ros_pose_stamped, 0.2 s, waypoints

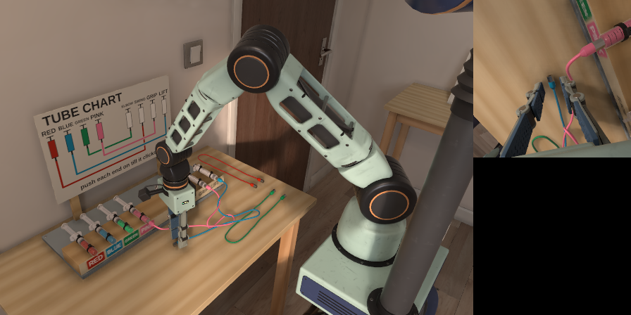R 474 160 31, -1 1 -100, 97 -23 -1, 32. Base. Camera -118 660 781, 53 -66 -53, -76 -64 4
pose: {position: {x: 0.4738, y: 0.1604, z: 0.0311}, orientation: {x: -0.785, y: -0.619, z: 0.002, w: 0.005}}
gripper: {position: 0.0315}
base: {forward: 0.0000, left: 0.0000, turn_left: 0.000}

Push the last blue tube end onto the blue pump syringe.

pose: {position: {x: 0.4738, y: 0.1604, z: 0.0261}, orientation: {x: -0.787, y: -0.617, z: 0.002, w: 0.007}}
gripper: {position: 0.0316}
base: {forward: -0.0002, left: 0.0002, turn_left: 0.000}
